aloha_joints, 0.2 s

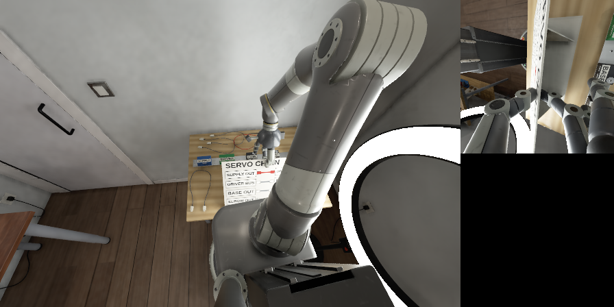R joints 32 23 19 127 -31 66 -17, 355 -96 251, -40 3 -91, 91 -7 -41, 0, tips 0 -11 175, 30 103 173, 0 9 177, -30 103 173. Torso joints 885. Base. Camera 8 144 940, 52 -10 -85, -19 -98 0
[0.558, 0.395, 0.339, 2.209, -0.534, 1.159, -0.293, 0.00, 0.000, -0.011, 0.175, 0.030, 0.103, 0.173, 0.000, 0.009, 0.177, -0.030, 0.103, 0.173, 0.885, 0.000, 0.000, 0.000]

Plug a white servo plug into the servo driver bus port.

[0.595, 0.388, 0.359, 2.227, -0.548, 1.153, -0.294, 0.00, 0.000, 0.006, 0.166, 0.030, 0.100, 0.174, 0.000, -0.019, 0.162, -0.030, 0.099, 0.175, 0.886, 0.000, 0.000, 0.000]
